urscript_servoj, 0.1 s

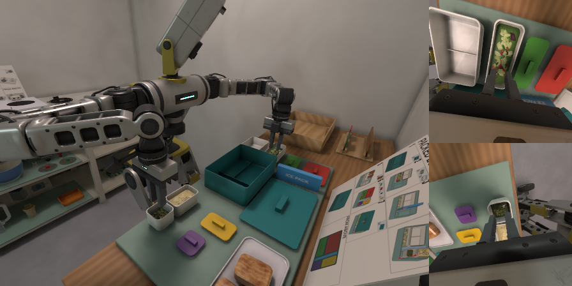R joints 94 85 -87 140 -85 94 -34, 276 -293 95, 0 0 -100, -100 2 0, 20. L joints 88 56 -84 115 -90 94 -32, 396 221 83, 0 0 -100, 100 -2 0, 20. Torso joints 383. Base. Camera 607 -533 449, -51 74 -44, 81 58 4
servoj([1.6331, 1.4854, -1.5139, 2.4434, -1.4756, 1.6426, -0.5860]) # right
rq_move(208) # right
servoj([1.5300, 0.9751, -1.4708, 2.0144, -1.5629, 1.6455, -0.5545]) # left
rq_move(209) # left
set_torso([0.383])
set_base([0.000, 0.000, 0.0000])

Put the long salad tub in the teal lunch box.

servoj([1.5472, 0.9969, -1.4567, 2.0124, -1.5421, 1.6665, -0.5854]) # left
set_base([0.000, 0.000, -0.0005])
